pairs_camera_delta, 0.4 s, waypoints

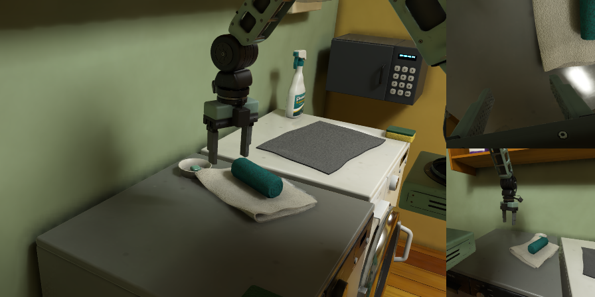R 13 13 986, -5 93 37, 82 -18 55, 74. Camera 1400, 5 -93 -37

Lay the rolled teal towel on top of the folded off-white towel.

done
